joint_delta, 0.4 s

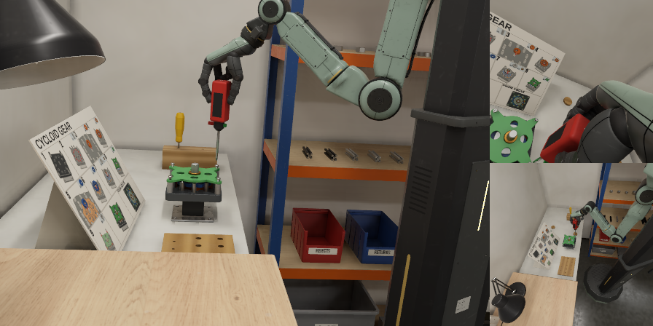R joints -40 0 130 -1 -93 1, 412 303 312, 0 0 -100, 78 63 0, 36, tips 20 27 149, 30 82 150, 8 82 149, -13 51 68. Torso joints 821. Base. Camera -734 949 487, 81 -52 -26, -52 -85 7

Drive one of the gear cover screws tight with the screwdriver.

R503502490508499502485t503533490i498482495m499484494r500500500 B500500500
